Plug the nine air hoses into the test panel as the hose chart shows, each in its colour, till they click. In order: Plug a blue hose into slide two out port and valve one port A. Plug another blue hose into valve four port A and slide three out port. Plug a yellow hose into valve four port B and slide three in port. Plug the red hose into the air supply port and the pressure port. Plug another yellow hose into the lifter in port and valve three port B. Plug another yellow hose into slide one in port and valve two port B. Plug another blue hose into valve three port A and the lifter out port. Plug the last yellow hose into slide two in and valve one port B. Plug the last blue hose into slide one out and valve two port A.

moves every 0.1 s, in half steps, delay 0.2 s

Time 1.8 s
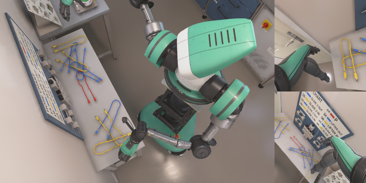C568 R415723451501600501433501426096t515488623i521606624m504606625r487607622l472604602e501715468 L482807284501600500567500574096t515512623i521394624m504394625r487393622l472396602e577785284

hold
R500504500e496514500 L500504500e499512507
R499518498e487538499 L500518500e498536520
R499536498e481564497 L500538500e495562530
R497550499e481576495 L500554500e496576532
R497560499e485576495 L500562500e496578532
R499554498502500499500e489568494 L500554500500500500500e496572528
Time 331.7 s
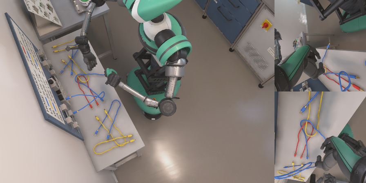C568 R416823416523542412506589545014t517527607i517567608m506543574r490540566l479539560e430770526 L444822399445583491479476405005t518467606i518439608m506457574r490460566l478461560e529789342

R499478544503536440500 L469538567481458458500
R498474548505534439500 L473544565483456459500
R497472551505532438500 L477556564487458462500
R497468555502530436500 L488564550490466472500
R497464560502528436500 L501566530495482483500
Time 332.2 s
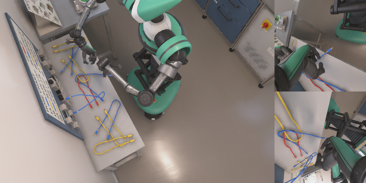C568 R415817428512536407567566534014t517527607i517567608m506543574r490540566l479539560e433769534 L437835416491592461505462408005t518467606i518439608m506457574r490460566l478461560e503792360

R497460566502526436500 L509552511498492494500
R496456573501524435500 L508528503
R496456575500520437500
R496458573499514444500 L500500500
R497468555498508460500
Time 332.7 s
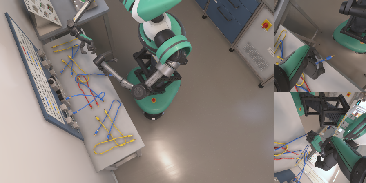C568 R413807445509532406597518515014t517527607i517567608m506543574r490540566l479539560e440768544 L439846420502591459510459410005t518467606i518439608m506457574r490460566l478461560e501795365

R497484529498504479500
hold
hold
hold
hold
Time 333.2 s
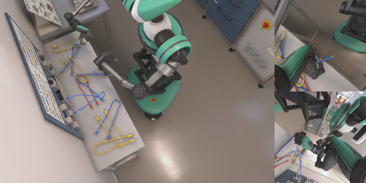C568 R413802452511529405599500511014t517527607i517567608m506543574r490540566l479539560e442767548 L438846420502591459510459409005t518467606i518439608m506457574r490460566l478461560e501795365

hold
Lt500506501i499494500
hold
Li499496500
Lt500501500
hold
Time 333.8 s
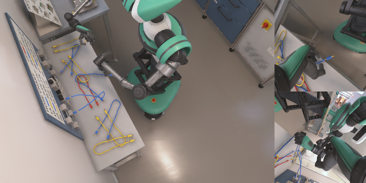C568 R413802452511529405599500511014t517527607i517567608m506543574r490540566l479539560e442767547 L438846420502591459510459409013t518473607i517433608m506457574r490460566l478461560e501795365

hold
L506520500501502493500t499499500i500501500
L511538500501504487500
L511544495t500499500
L506532493
L501520493500500500500
hold
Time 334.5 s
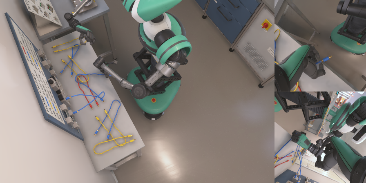C568 R413802452511529405599500511014t517527607i517567608m506543574r490540566l479539560e442767547 L440853419507591459506458409012t517472607i517434608m506457574r490460566l478461560e502797367

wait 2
Lt500496500i501505500
hold
L502498499i501505500
Lt500498499i500505500
L500498500t500498499i500505500
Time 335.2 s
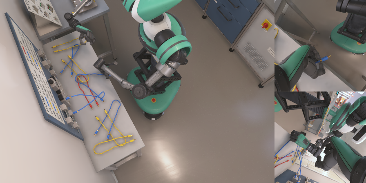C568 R413802452511529405599500511014t517527607i517567608m506543574r490540566l479539560e442767547 L440854418506591459506459409006t517469607i518438608m506457574r490460566l478461560e502797367

Lt500498500i500505500
Lt500497500i501505500
Lt500497500i501505500
Lt500497500i501505500
Lt500501499i500501499
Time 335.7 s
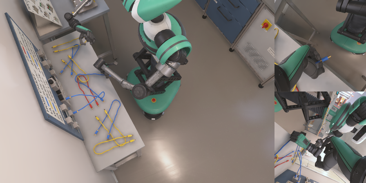C568 R413802452511529405599500511014t517527607i517567608m506543574r490540566l479539560e442767547 L440854418507591459506459409000t517465607i519445609m506457574r490460566l478461560e502797367

Lt501491495i502509494m500500499r500500499l501500499
Lt502482489i503517487m500500497r500500497l501500497
Lt503477486i503521484
Lm500500497r500500497l501500497
Lm500500497r500500497l501500497
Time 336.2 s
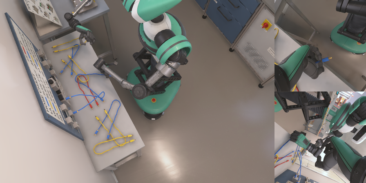C568 R413802452511529405599500511014t517527607i517567608m506543574r490540566l479539560e442767547 L440854418506591459506459409000t517463606i520448607m506457572r490460563l479461557e502797367

Lt504480487i504519486m500500497
Lt503484490i503516489m500500497r500500497l500500498
Lt502488493i502512492m500500497l500500498
Lt502489494i502511493m500500497r500499497l500500498
Lm500500497l500499498
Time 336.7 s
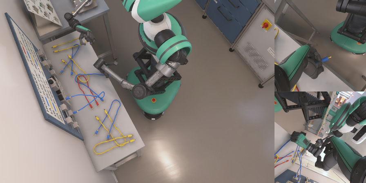C568 R413802452511529405599500511014t517527607i517567608m506543574r490540566l479539560e442767547 L440854418506591459506459409000t517463606i519448608m506456568r490460560l479461554e502797367

Lm500500497
Lm500499498r499499499l500499499
hold
hold
L500464500499508498500r500499499l500499499
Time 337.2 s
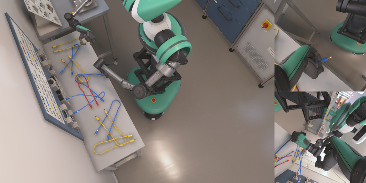C568 R413802452511529405599500511014t517527607i517567608m506543574r490540566l479539560e442767547 L440854418506591459506459409000t517463606i519448608m506456563r490459557l479460552e502797367

L497432499496518495500
L491426499488536492500t502488493i502512492r500499499
L490448498478548489500t503485492i503514491l500499500
R500500500 L488464498466552492500t503483490i503516489
L490470498458550498500t503487493i503512492m500499499r500499499
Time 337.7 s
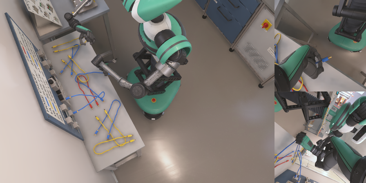C568 R413802452511529405599500511014t517527607i517567608m506543574r490540566l479539560e442767547 L439843418502588453489454412000t517463606i519448608m506456563r490458556l478459551e495790369

L490470498460550502500t503486492i503513491e458442528
L490468496465554504500t503484490i503515489e466440516
L489464494477558501500t503482489i504517488
L489462494483562496500
L489460494488562492500t503487493i503513492e486446497
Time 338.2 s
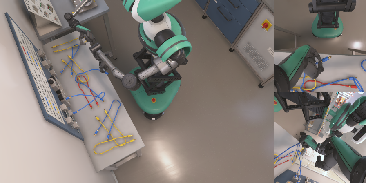C568 R413802452511529405599500511014t517527607i517567608m506543574r490540566l479539560e442767547 L435833416472569433452430447000t517463606i519448608m506455562r490457555l478458551e486778375

L487460495488564492500t502488494i502511493e487440495
L489460494486564493500t503487493i503512492
R501498497 L489462494485562495500t502488493
R505478485 L488460492486562497500i502511492
R509456468 L488462492486562497500
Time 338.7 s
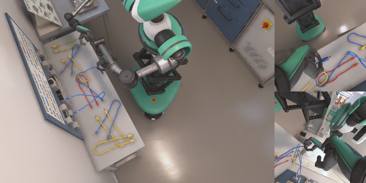C568 R413802452511529405599500511014t517527607i517567608m506543574r490540566l479539560e442767547 L431824415445565447431429485000t517464607i519448608m506455562r490457555l478458551e484766373

R513434453 L487462490484564498500
R514420445 L488462492483564496500
R513418443e479484476 L487462490484562498500t502487493i502512492
R512424445500500500500 L486460493483562501500t502488494i502511493
R510440457 L485454491484562504500
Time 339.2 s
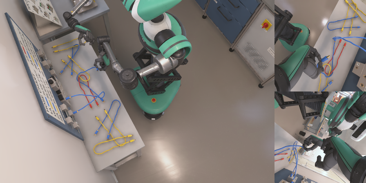C568 R415787440511529405599500511014t517527607i517567608m506543574r490540566l479539560e439765544 L426814414423561479436433537000t517463606i520448608m506455562r490457555l478458551e486756367

R507458471 L485444491486562508500
R505476485500500500500 L485424489491554510500
L484406492496546510500
L484392492499536509500t503487493i503512492
L484386492500528506500t502488494i502511493
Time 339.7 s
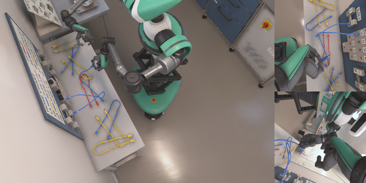C568 R417777433511530405599500512014t517527607i517567608m506543574r490540566l479539560e436763540 L422797413417554513467435568000t517463607i519448608m506455562r490457555l478458551e495745356

L484384492502522506500
L484384493502518504500t503486492i503513491
L484382493502516504500t503484490i503515489
L485382495502516504500t503482488i503517487
L484382493502516506500t504480486i505519485
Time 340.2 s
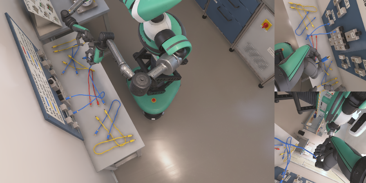C568 R417777434511529405599500511014t517527607i517567608m506543574r490540566l479539560e436763541 L418771412419551528483433572000t517463607i519448608m506455562r490457555l478458551e502735352

L484382493502516506500t504478484i505520483
L486382493502516504500t504477483i505521482e511460511
L487384495502516504500t504477484e510460513
L485382495502516506500
R500498500 L484382493502516506500
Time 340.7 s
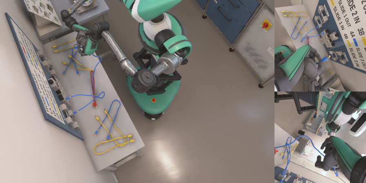C568 R417778434511529405599500511014t517527607i517567608m506543574r490540566l479539560e436763541 L414739411422548541497432573000t517463607i519448608m506455562r490457555l478458551e505726353

L484382493502514506500
L484382493502514504500
L485382495502516504500
L485382495502516506500
L485384495504516505500
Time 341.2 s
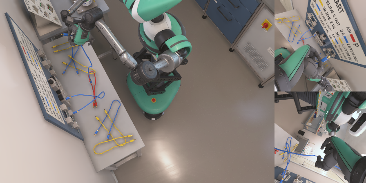C568 R417777433511529405599500511014t517527607i517567608m506543574r490540566l479539560e436763540 L411712410426545551507431572000t517463607i519448608m506455562r490457555l478458551e504716361

L484386493504514505500
L487402495502512504500
L490424496502508504500
L495458498502504504500
hold
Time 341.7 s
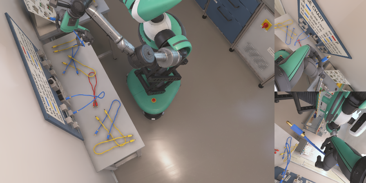C568 R417777434511529405599500511014t517527607i517567608m506543574r490540566l479539560e436763540 L407684409433542561519429568000t517463607i519448608m506455562r490457555l478458551e502706379

hold
Lt504478485i505520484
Lt504482489i504517488
Lt503487492i503513491m500500499l500500499
Lt502488493i502512492
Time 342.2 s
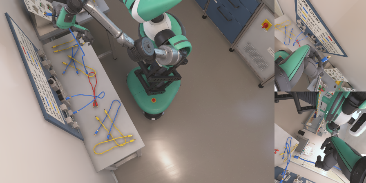C568 R417777433511529405599500511014t517527607i517567608m506543574r490540566l479539560e436763540 L407682408433541562520429568000t516463607i519448608m506455562r490457555l478458551e502705380

hold
Lm500500501l501500501
hold
hold
hold
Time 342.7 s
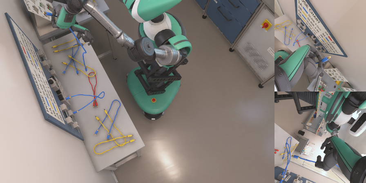C568 R417777434511529405599500511014t517527607i517567608m506543574r490540566l479539560e436763540 L407682408433541562520429568000t516463607i520448609m506455562r490457555l478458550e502705380

hold
hold
hold
hold
hold
